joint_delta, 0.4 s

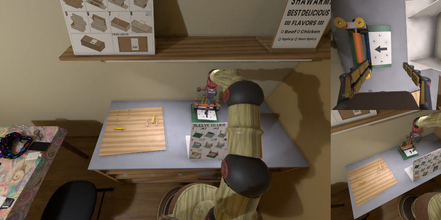R joints -4 37 20 65 -1 64 86, 722 39 176, -12 -3 -99, -98 -14 12, 107. Torso joints 268. Base. Camera 54 208 932, 60 14 -79, 22 -98 0

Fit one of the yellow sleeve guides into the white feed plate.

R425449526556515458562449 B500500500
